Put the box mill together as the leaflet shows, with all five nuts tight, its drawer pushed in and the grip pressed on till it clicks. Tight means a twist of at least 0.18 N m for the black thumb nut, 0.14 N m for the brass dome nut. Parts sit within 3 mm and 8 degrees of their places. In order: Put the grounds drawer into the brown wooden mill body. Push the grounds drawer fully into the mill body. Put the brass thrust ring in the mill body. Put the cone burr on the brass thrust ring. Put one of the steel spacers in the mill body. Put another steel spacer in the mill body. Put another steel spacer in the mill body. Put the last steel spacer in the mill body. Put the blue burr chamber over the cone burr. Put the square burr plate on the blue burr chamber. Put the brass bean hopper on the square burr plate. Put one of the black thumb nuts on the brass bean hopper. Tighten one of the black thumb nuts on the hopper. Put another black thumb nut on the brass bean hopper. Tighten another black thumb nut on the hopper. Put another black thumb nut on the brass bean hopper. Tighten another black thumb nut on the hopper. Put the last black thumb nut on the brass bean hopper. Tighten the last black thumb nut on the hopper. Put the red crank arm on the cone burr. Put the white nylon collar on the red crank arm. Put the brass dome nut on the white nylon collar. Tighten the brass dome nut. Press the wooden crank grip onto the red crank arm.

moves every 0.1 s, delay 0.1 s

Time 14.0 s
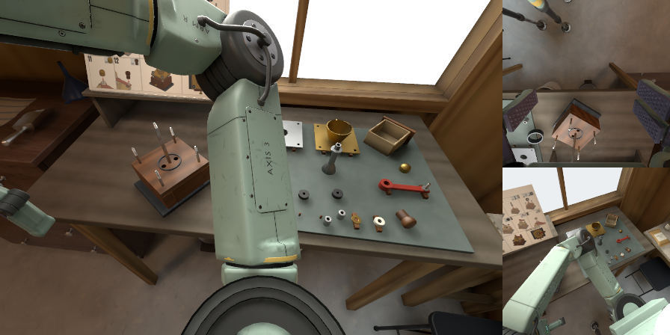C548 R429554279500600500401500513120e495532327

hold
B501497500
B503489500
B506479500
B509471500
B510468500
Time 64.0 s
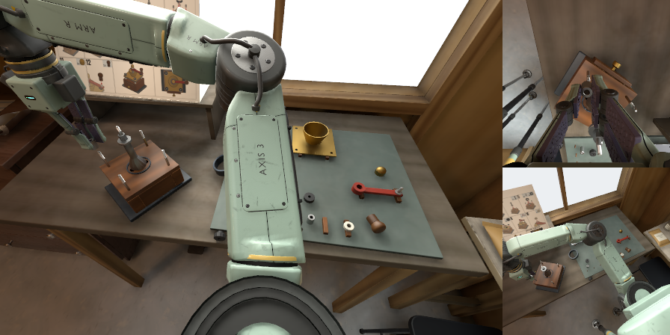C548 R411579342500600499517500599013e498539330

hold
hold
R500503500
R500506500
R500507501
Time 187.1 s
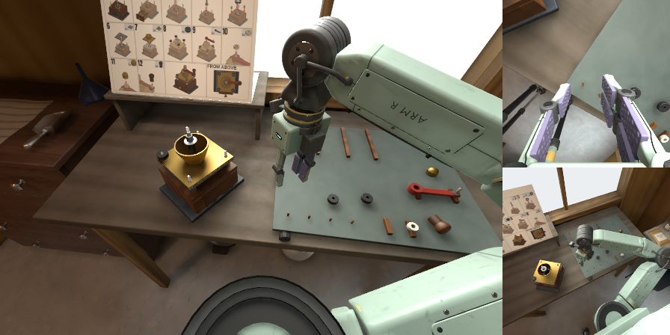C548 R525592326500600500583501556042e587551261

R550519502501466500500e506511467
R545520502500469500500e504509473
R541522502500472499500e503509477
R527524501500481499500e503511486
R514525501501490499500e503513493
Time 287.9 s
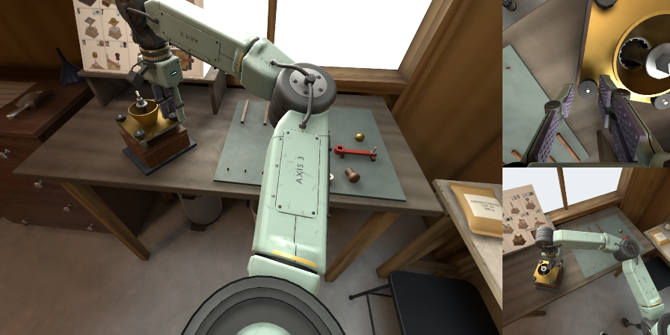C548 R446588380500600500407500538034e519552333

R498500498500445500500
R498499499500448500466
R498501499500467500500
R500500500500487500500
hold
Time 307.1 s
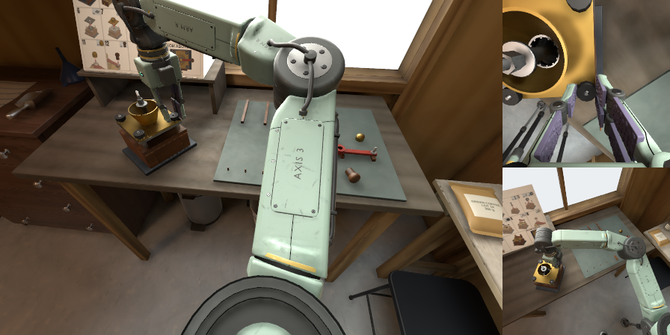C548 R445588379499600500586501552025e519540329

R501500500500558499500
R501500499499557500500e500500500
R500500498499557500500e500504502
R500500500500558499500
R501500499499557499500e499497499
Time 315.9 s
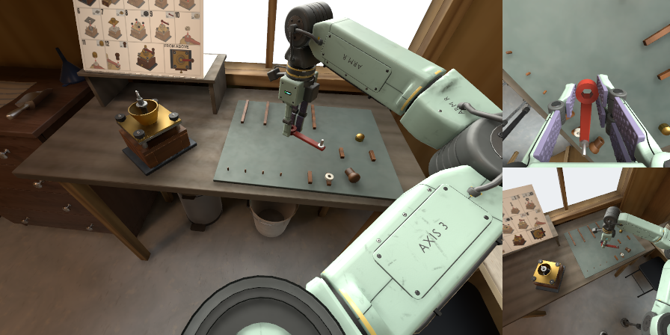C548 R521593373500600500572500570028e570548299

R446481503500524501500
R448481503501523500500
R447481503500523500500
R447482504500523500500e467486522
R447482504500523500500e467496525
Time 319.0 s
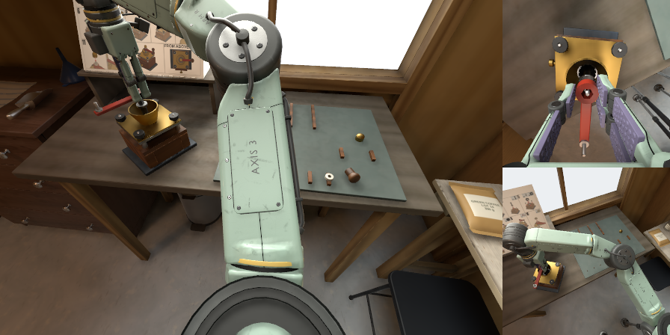C548 R426572379499600500578501438028e497534327

R501500500
hold
hold
R500501500500501500500
R500502500
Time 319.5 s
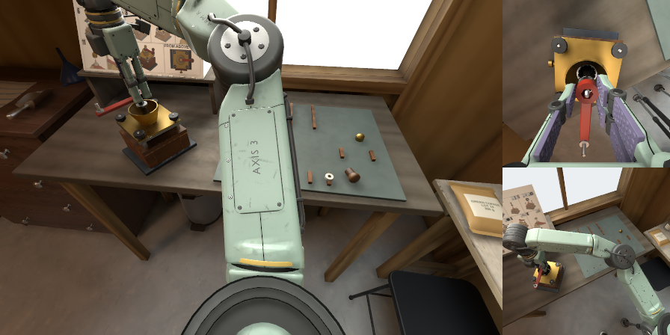C548 R426572379499600500578501437028e498534328

R500503501
R500503501
R500503500
hold
hold
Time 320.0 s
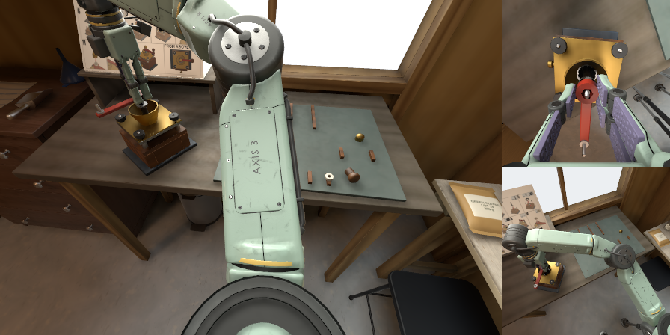C548 R426572379499600500577501437028e498534328

hold
R500502501
hold
R500502500
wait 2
R500502500
hold
R501502501
hold
R500502501
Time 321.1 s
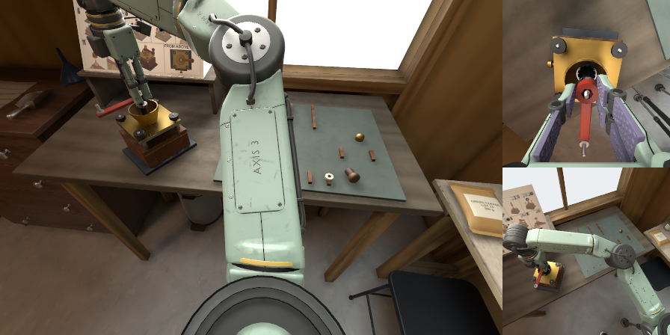C548 R427572379499600501577501437028e498534328

R499502501
hold
R499502500
hold
hold
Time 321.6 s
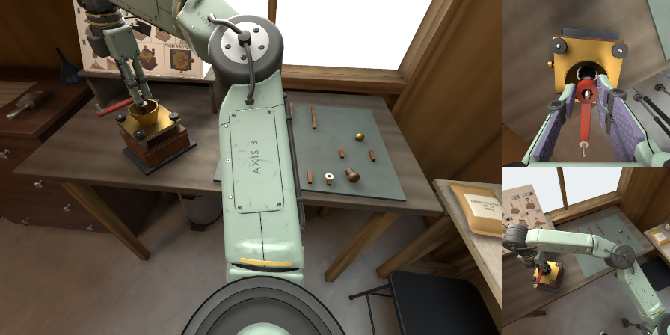C548 R426572379499600500577501437028e498534328

R500503500
hold
hold
R500503501
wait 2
R500500500
R500498500
hold
R500498500
hold
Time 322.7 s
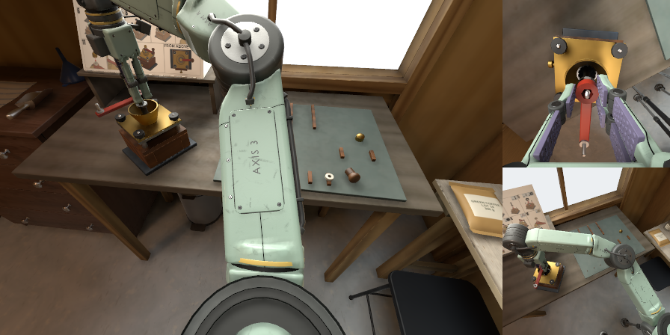C548 R426572379499600500577501437028e498534328

hold
hold
R499501500
R499503500
R500504500
hold
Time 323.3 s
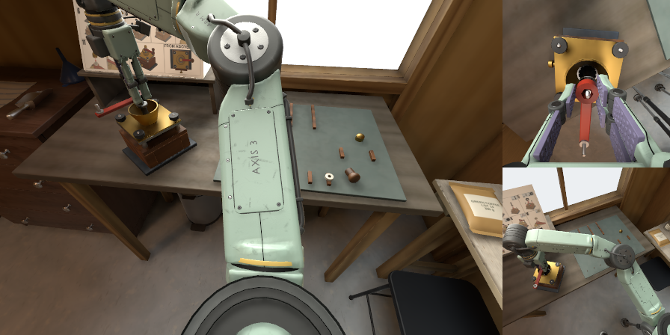C548 R426572379499600501578501437028e498534328

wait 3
R500501500
hold
hold
R500501499
hold
R501501500
R501501501
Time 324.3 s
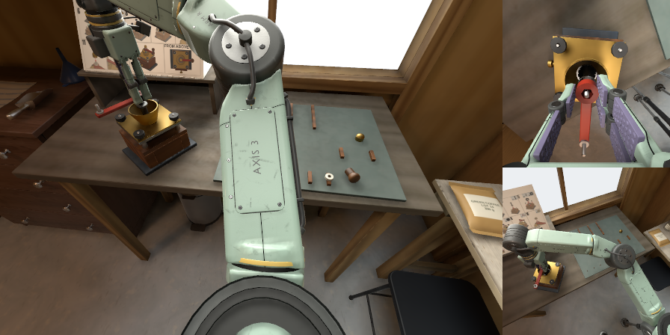C548 R426572379499600501577501437028e498534328

R500500501
hold
R499500501
hold
hold
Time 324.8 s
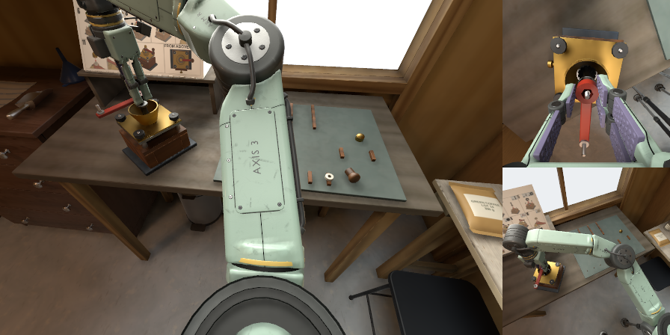C548 R426573379499600500578501437028e498534328

R499500500
hold
R500501500
hold
hold
hold
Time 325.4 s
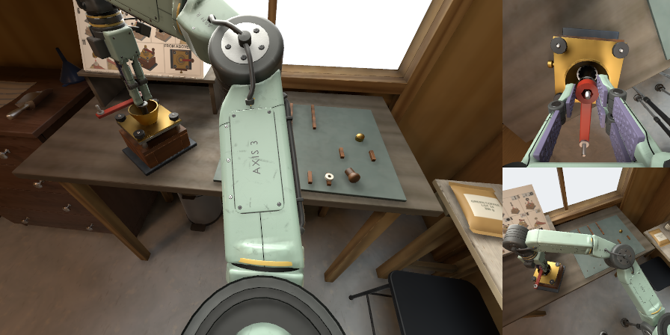C548 R426573379499600500577501437028e498534328

R500503500
R500506500
R500507500
R500506500500500500514
R500504500
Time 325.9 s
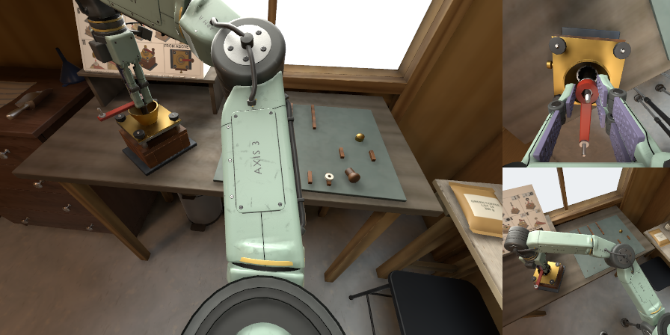C548 R426575379499600501577501437028e499535328

hold
hold
hold
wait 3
R500490500
R501479500
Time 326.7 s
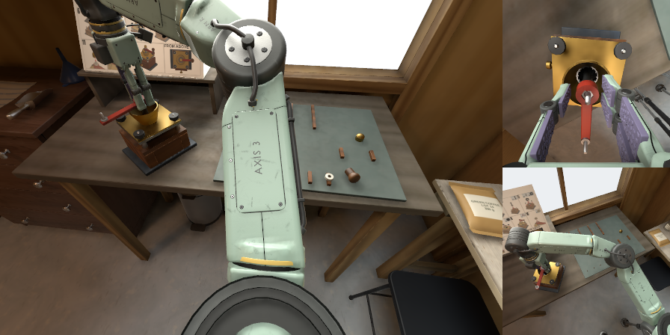C548 R426576379499600500577501437042e498535328

R504467499500499500500
R508463497500498500496
R519473494500497500500
R531490491500496500500
R543505490500495499500e550505500
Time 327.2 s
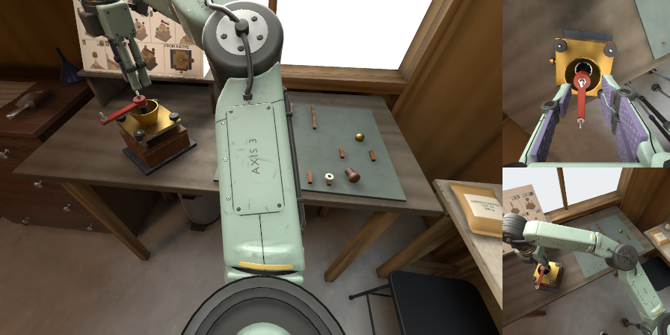C548 R434561377499600501580501440038e503529325

R550514488499494499500e558512500
R553520487499494500500e561512496
R552520486499494500500e558509489
R553520485499493500500e555510486
R553521485499493500500e553512483
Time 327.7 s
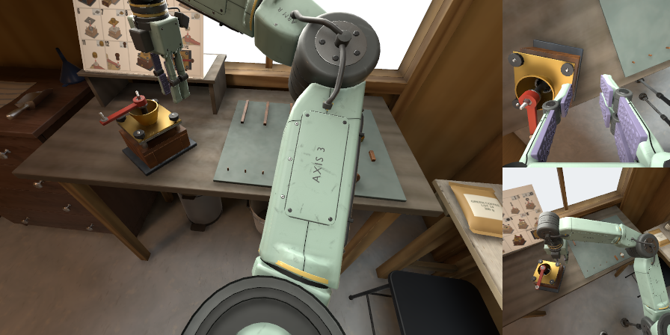C548 R458569371499600501586501448038e533534321

R554521486499493500500e551514481
R554521486499494499500e547515479
R553520485499494499500
R552520486499493500500
R552520486499493500500e540512469
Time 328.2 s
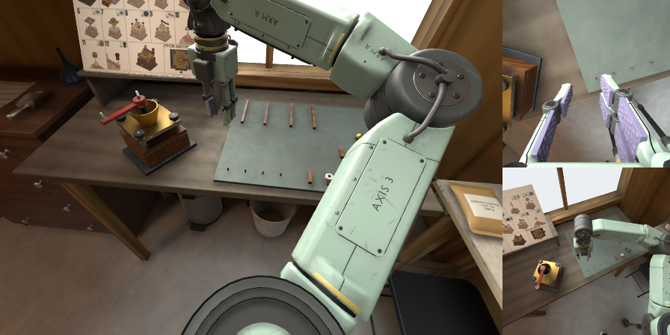C548 R485579363500600501591501459038e558542309

R552520486499494499500e536511467
R553520485499494499500
R552519486499493500500
R552519486500493500500
R552520486500493499500e526513462
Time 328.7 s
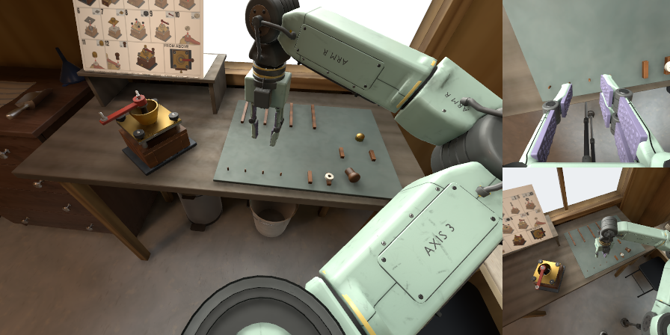C548 R513590356499600500595501470038e576550290

R552520486500494499500e523512461
R552519486499494499500e520513462
R552520486499494500500e515504460
R550520487500494500500e511501462
R542521488500495499500
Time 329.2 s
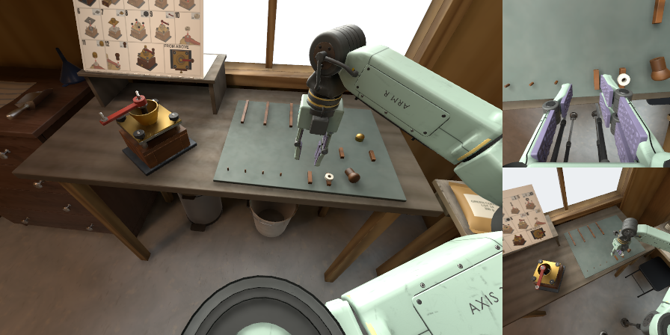C548 R540600348499600500598501481038e586555269

R533522491500496499500
R517515496
R506506498500499500500
hold
R500499500
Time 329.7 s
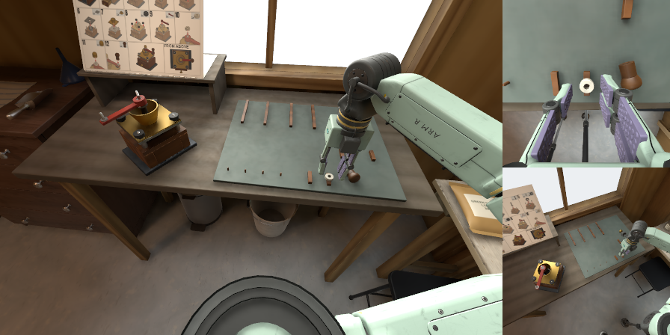C548 R552608345500600500599500487038e588559263

R500500500
R500505500
R500510500
R500512500
R500511500
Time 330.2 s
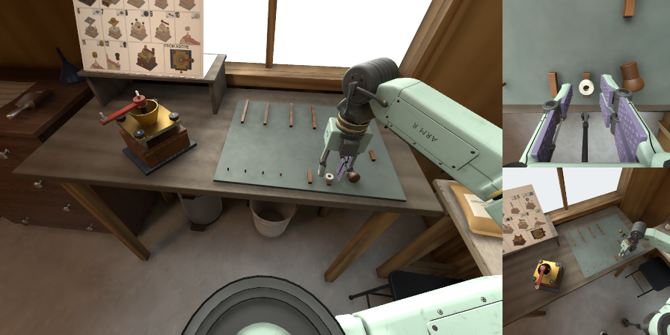C548 R552611345500600500599500487038e589560263

R500507500
hold
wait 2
R500500500500500500462
hold
hold
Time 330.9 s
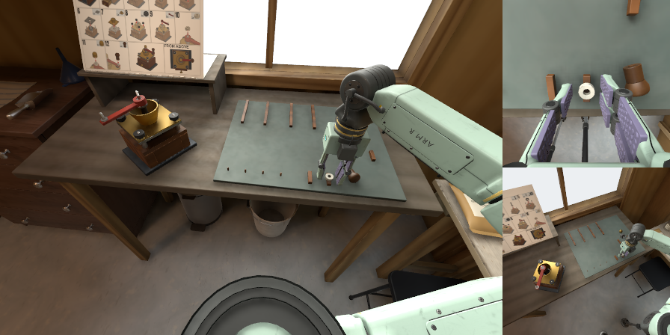C548 R552613345500600500599500487033e589561263

hold
hold
hold
hold
hold
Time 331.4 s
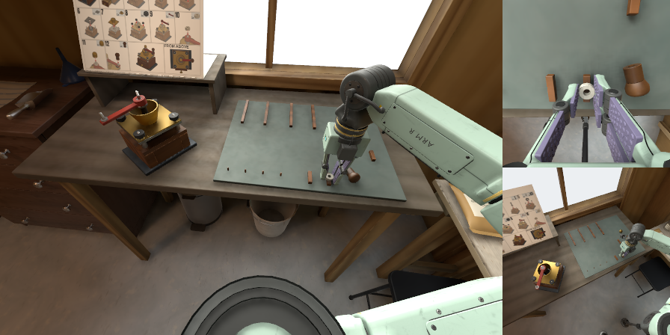C548 R552613345500600500599500487019e589561263

hold
hold
R485487504500502500500
R468476508500505500500
R456473512500506499500
R451477514500507500500
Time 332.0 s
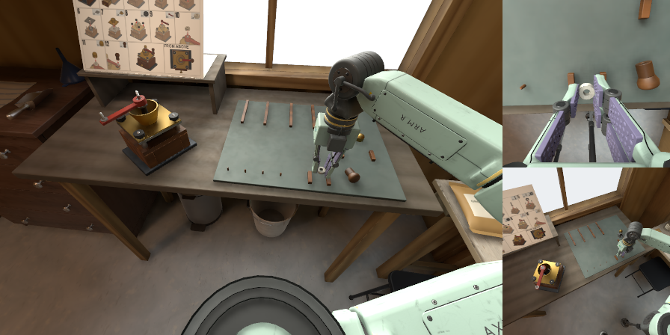C548 R540605348501600500598500481019e586555271

R449479514500507501500
R448479514500507501500
R449479514500507500500
R448478514500507500500
R448479514500507500500
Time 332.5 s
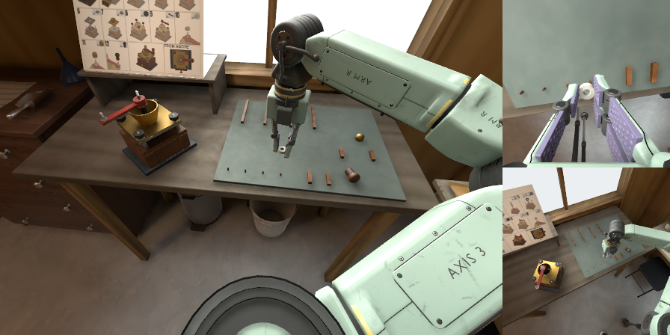C548 R513594355501600500595499468019e574544290

R448478514501507501500e469484534
R449479514501507501500e469494536
R449479514501508501500e467500538
R448479514500508500500e462495535
R448479514500507500500
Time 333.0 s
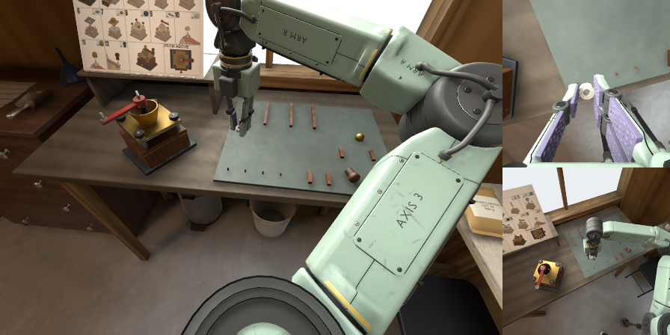C548 R483581363500600500589499454019e556539309

R447478514501507500500
R447478515501507501500e455497529
R448478515501507501500e453501528
R449480515500507500500e450496521
R448479514501508500500e446490515
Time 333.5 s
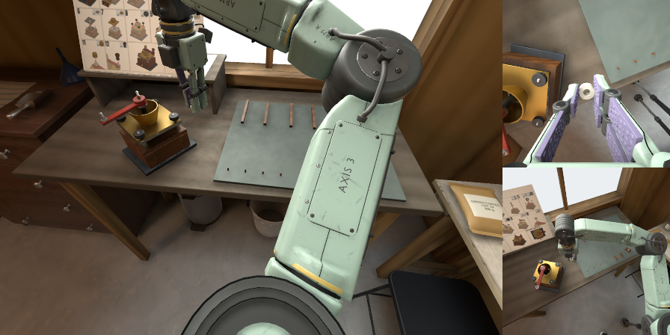C548 R459571370500600499583500444019e531535322

R448479513501508500500
R448479514501507500500
R450480515501507500500
R456486513502506500500
R465495510502505500500
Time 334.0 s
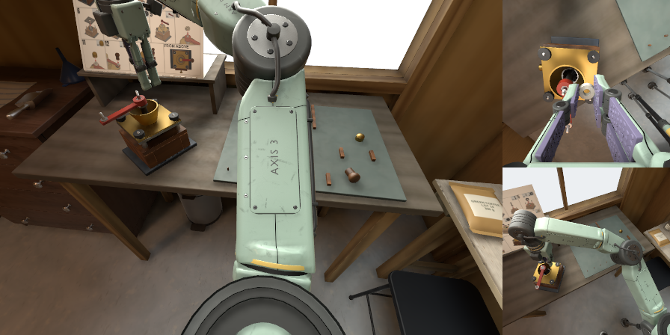C548 R432560377501600500575499434019e499532326

R479506507501503501500
R491514504
R498512502
hold
R500501500
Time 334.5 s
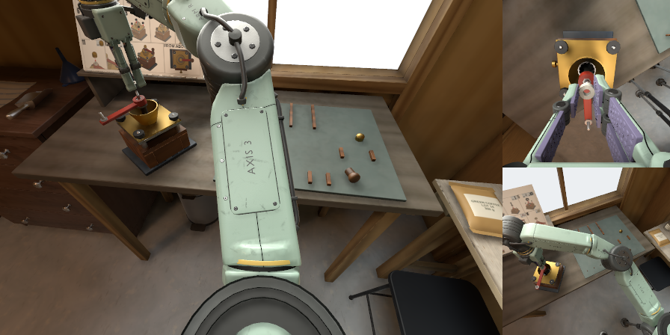C548 R426564379500600500573501432019e494534327

hold
hold
hold
R501502500
R501505500
R500507500
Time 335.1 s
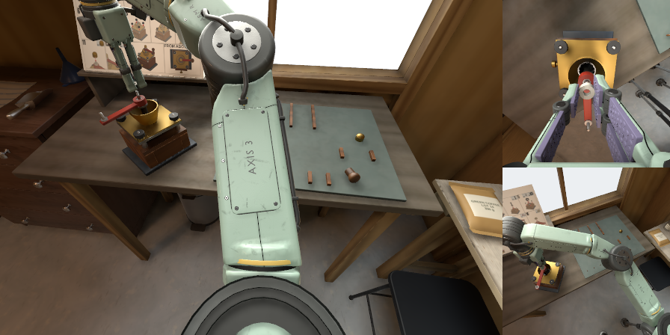C548 R427565379500600500573500432019e495534327

R500507500
R500506500
R500506500
R500506500
R500506500
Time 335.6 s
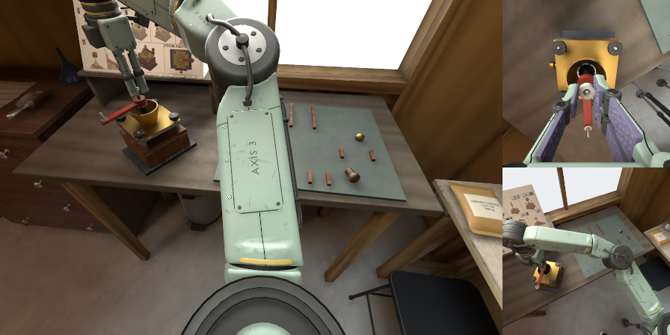C548 R427569379500600500573500432019e496535328

hold
hold
R500500500
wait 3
R500501500
R499502500
R500503500
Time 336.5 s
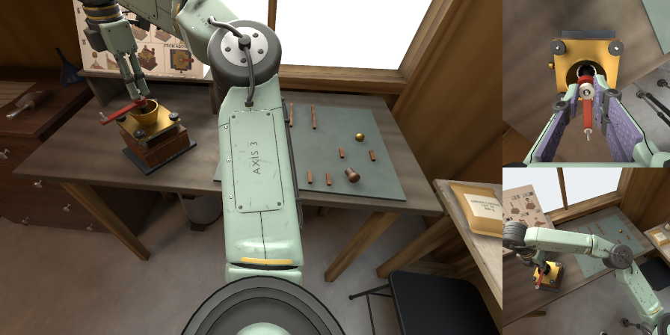C548 R426570379500600500573500432019e497536328

R500503500
R500503500
hold
hold
hold
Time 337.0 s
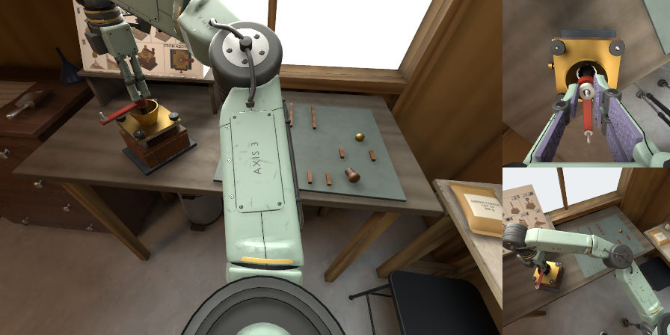C548 R426571379500600500573500432019e497536329

R500502500
R500505500500500500514
hold
hold
hold
hold
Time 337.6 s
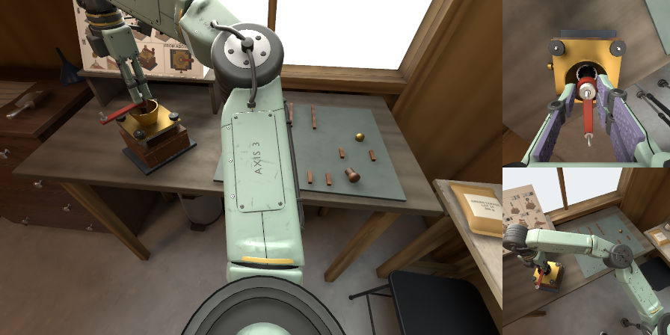C548 R426572379500600500573500432033e498537329

hold
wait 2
R501486500
R504473500500500500508
R514472500500498500500
R527482501500496500500
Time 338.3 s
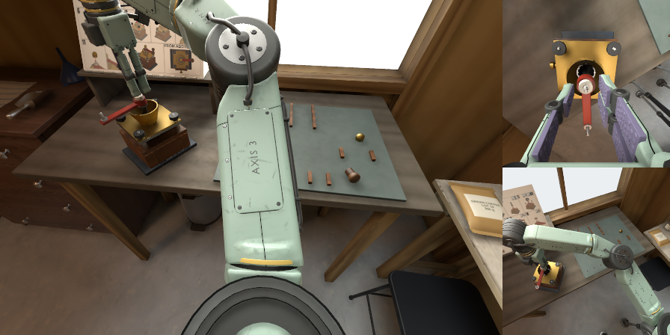C548 R429564379500600500574501433033e497533327

R541497503500494500500
R549508503500493500500
R553514503500492499500
R555515503500492499500
R554515502499492500500
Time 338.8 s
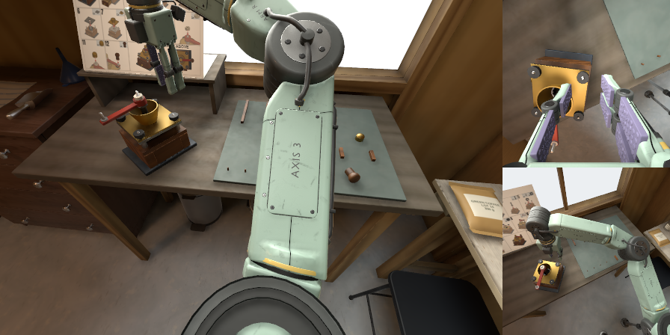C548 R454567380500600501582501443041e520534325

R553514503499492500500
R553514503499492500500
R554515503499492500500
R554515503500492500500e538514488
R554515503500492499500
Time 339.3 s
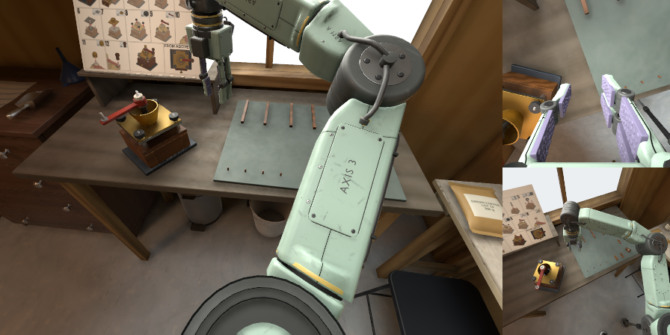C548 R482575382499600501590501456041e542539319

R554515503500492499500
R554514502499492499500
R554514502499492500500
R554515503499492500500
R553515503500492500500
